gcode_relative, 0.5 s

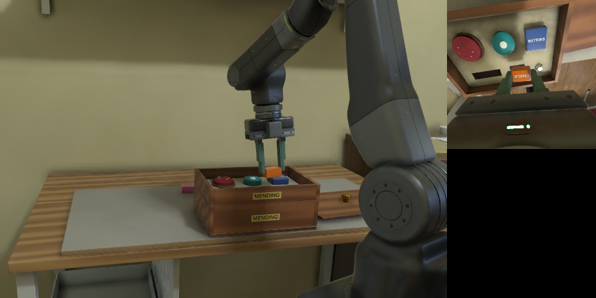R 467 -50 156, -13 -6 -99, -31 -95 10, 39. Base. Camera -307 580 421, 82 -52 -22, -53 -85 4

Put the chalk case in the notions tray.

G91 G1 X-9.9 Y9.2 Z-0.6 A-0.2 B0.1 C1.5 S29.0
